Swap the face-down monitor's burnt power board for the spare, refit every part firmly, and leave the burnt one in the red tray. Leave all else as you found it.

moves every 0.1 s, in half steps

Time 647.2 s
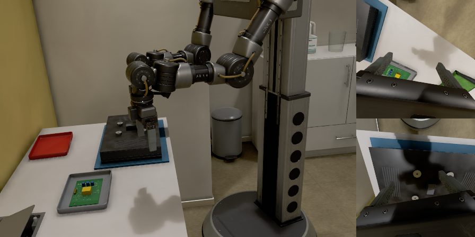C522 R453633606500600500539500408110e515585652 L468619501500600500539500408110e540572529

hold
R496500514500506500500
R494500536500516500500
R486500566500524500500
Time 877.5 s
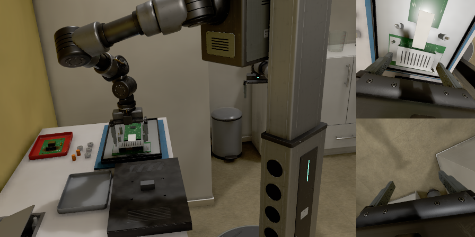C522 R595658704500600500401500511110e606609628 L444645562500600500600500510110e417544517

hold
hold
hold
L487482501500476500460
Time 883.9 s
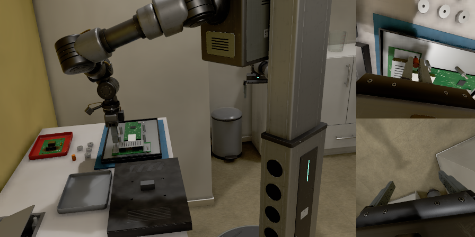C522 R595658704500600500401500511110e606609628 L428648567500600500490500600014e419550514

hold
L500502500
L500506500
L500510500
L500512500
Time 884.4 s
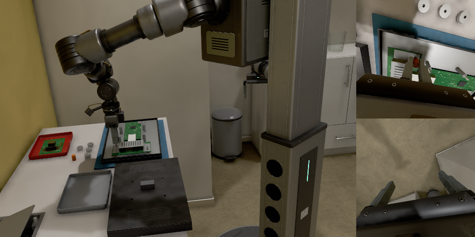C522 R595658704500600500401500511110e606609628 L428649567500600500490500600014e419550515

L500514500
L500514500
L500512500
L500510500
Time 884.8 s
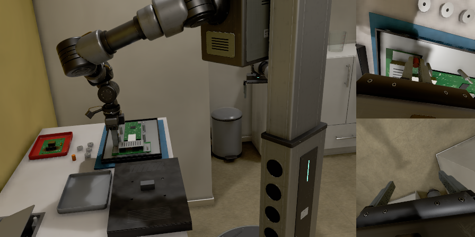C522 R595658704500600500401500511110e606609628 L428651567500600500490500600014e420552515

L500512500
L500512500
L500514500
L500520500
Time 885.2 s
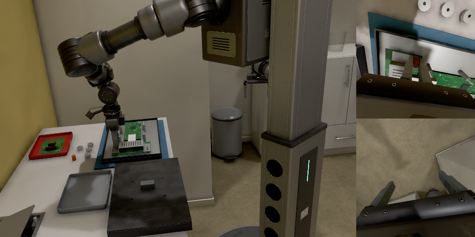C522 R595658704500600500401500511110e606609628 L428652567499600500490500600014e420552515

L502524499
L500526500
L497502502
L498502501
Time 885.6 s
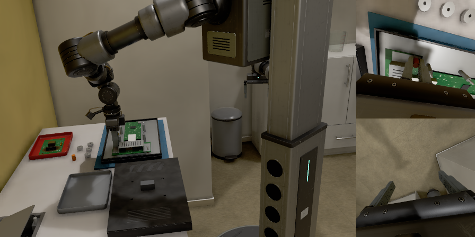C522 R595658704500600500401500511110e606609628 L428652567500600500490500600014e420552515

hold
hold
hold
hold
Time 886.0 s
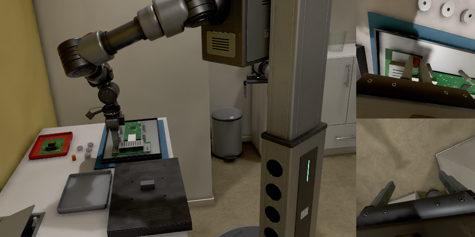C522 R595658704500600500401500511110e606609628 L428652567500600500490500600014e420552515

L500502500
L500500500
L500498500
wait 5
L500498500500500500518
hold
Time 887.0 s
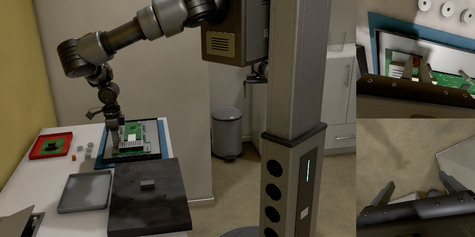C522 R595658704500600500401500511110e606609628 L428652567500600500490500600014e420552515

hold
hold
hold
hold
L500488500
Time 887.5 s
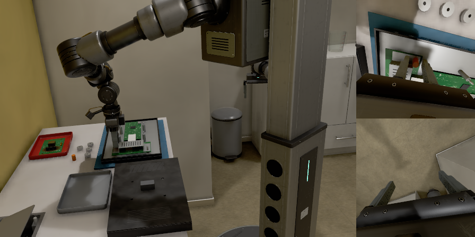C522 R595658704500600500401500511110e606609628 L428652567500600500490500600032e420552515

L500468500
L490446499
L470434492
L441440486
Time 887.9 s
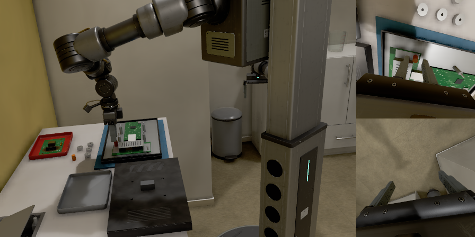C522 R595658704500600500401500511110e606609628 L426643567500600500490500600032e418547513

L416462480
L400484476
L392496475
L391502473
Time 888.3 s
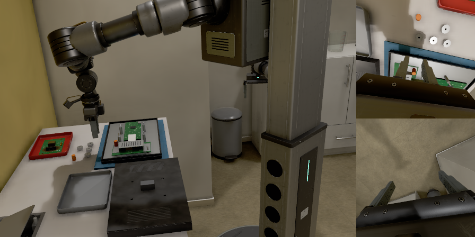C522 R595658704500600500401500511110e606609628 L408638562500600500490500600032e417542509

L394508474
L408524478
L430544483
L455558487498500501500
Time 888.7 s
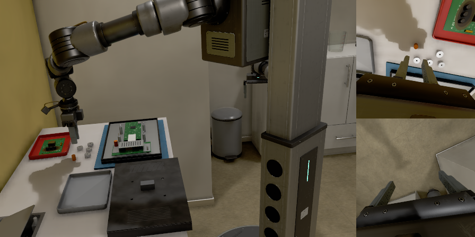C522 R595658704500600500401500511110e606609628 L390642558501600500490500600032e417544512

L477558493
L490540499
L499520498
hold
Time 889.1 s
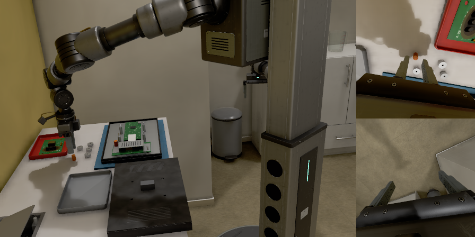C522 R595658704500600500401500511110e606609628 L387651557500600500490500600032e419548517

L502500499
hold
L500504500
L502516499
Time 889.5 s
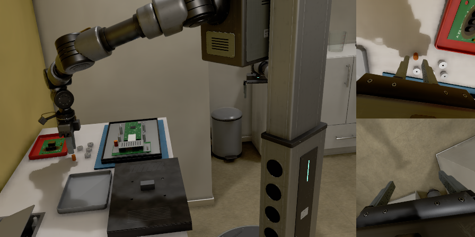C522 R595658704500600500401500511110e606609628 L387651557500600500490500600032e419549517

L503530501
L503536501
L501536502
L500530500
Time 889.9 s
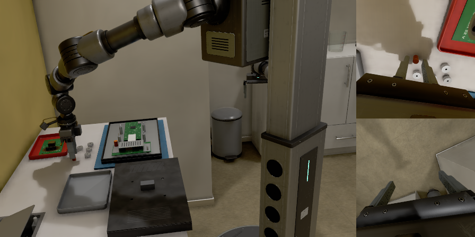C522 R595658704500600500401500511110e606609628 L388657557500600500490500600032e420552519

L500524500
L500512500
hold
hold
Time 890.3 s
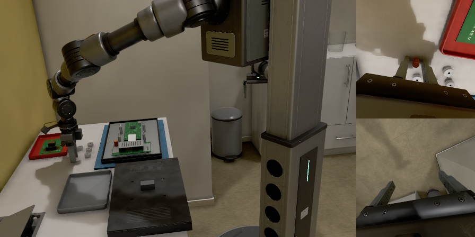C522 R595658704500600500401500511110e606609628 L388660557500600500490500600032e421555521

hold
L500500500500500500468
hold
hold
hold
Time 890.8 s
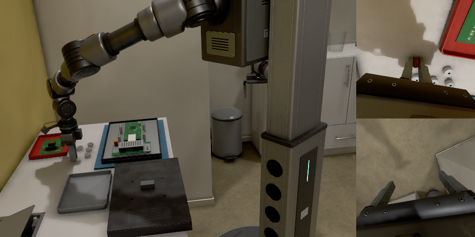C522 R595658704500600500401500511110e606609628 L388660557500600500490500600014e421555521

hold
hold
L500494500
L500474500
L502448499e484460472
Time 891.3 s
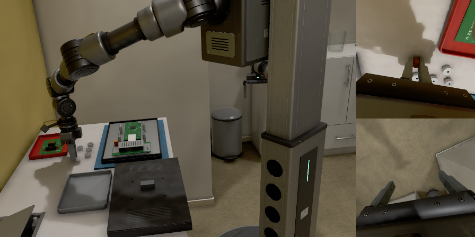C522 R595658704500600500401500511110e606609628 L387658557500600500490500599014e421554520

L507418500e480444458
L521404499e479436449
L552412497
L584438497
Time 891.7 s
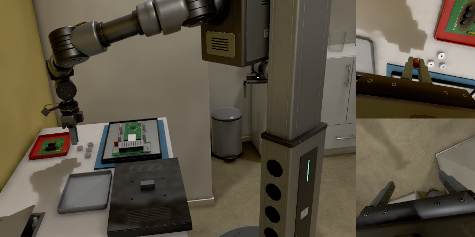C522 R595658704500600500401500511110e606609628 L394641557499600500490500600014e417543511

L609466496
L616488496
L622500495
L624502497
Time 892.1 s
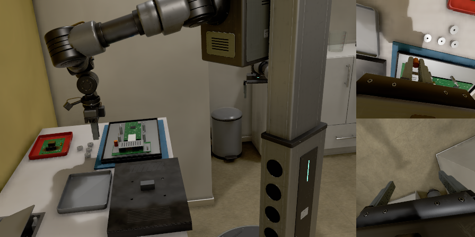C522 R595658704500600500401500511110e606609628 L416638556499600500490500600014e417542503

L624502497
L624502497
L624500497502500499500
L619500497e504518535
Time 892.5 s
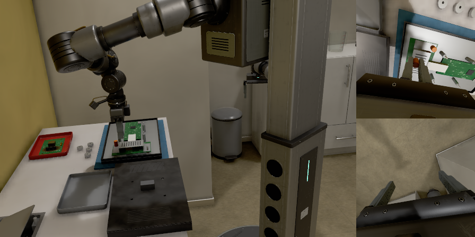C522 R595658704500600500401500511110e606609628 L439638556499600500490500599014e418546504

L613500499e501508553
L604500499e500502567
L585500499e501500564
L562500498e503502552
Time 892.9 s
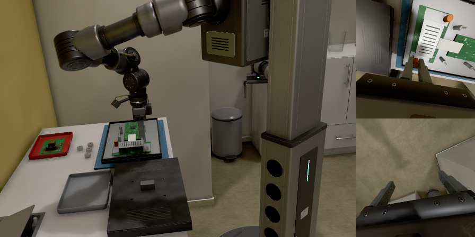C522 R595658704500600500401500511110e606609628 L458638556499600501490499599014e418547515

L534500499
L513500499
hold
hold
hold
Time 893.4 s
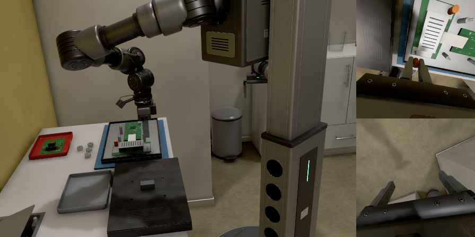C522 R595658704500600500401500511110e606609628 L461638556500600500490500599014e418547518

L500516500
L499532498
L498542497
L499536498
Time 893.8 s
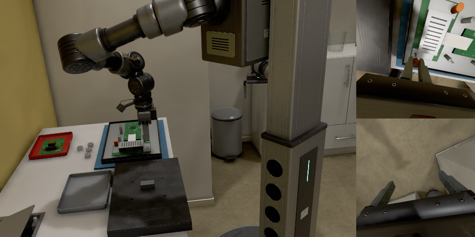C522 R595658704500600500401500511110e606609628 L461643556500600500490500599014e419550517

L499528498
L500520500
L500512500
hold
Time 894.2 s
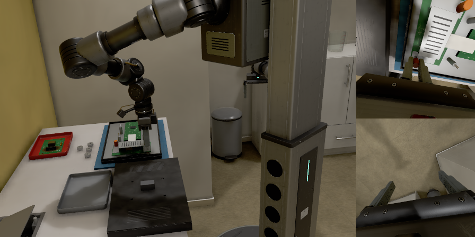C522 R595658704500600500401500511110e606609628 L461648555500600500490500600014e420553517

hold
hold
L500502500
L500506500
L500510500
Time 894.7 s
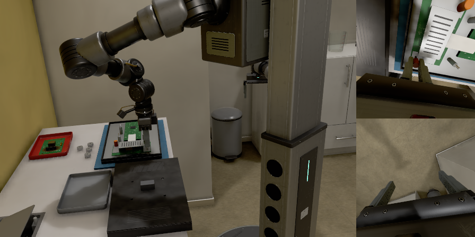C522 R595658704500600500401500511110e606609628 L461648555500600500490500600014e420554517

L500512500
L500512500
L500512500
L500512500
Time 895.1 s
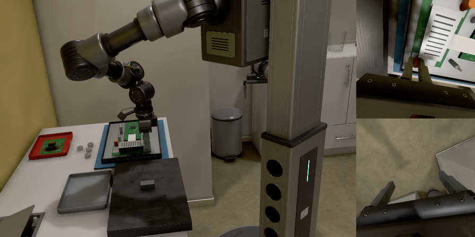C522 R595658704500600500401500511110e606609628 L461651556500600500490500600014e421555516

L500514500
L500512500
L500512500
L500516500
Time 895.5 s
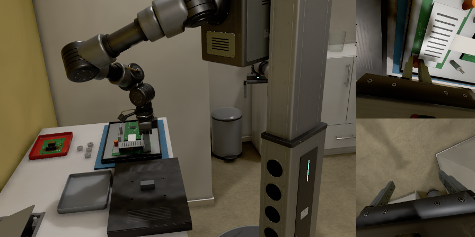C522 R595658704500600500401500511110e606609628 L461652556500600500490500599014e421556516

L500520500
L500524500
L498502501
hold
